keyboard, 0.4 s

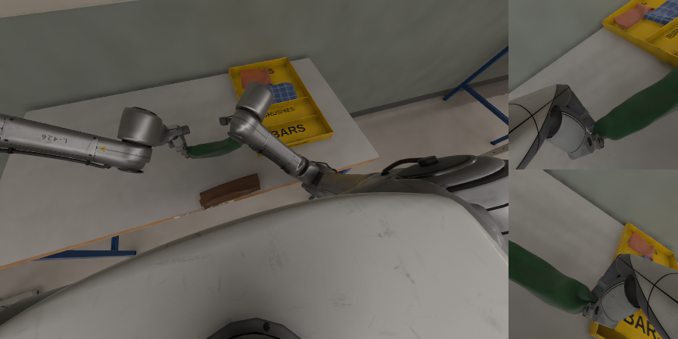R -44 530 389, -1 98 -22, -27 20 94, 0, tips 17 39 134, 19 54 135, 7 48 68, -12 46 60. L -249 531 328, 12 98 -18, 27 -21 -94, 0, tips 16 -37 135, 19 -53 135, 7 -49 68, -11 -47 60. Base. Camera 1462, 0 90 43, 100 0 0

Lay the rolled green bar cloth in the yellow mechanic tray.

B 1 -9 0.0
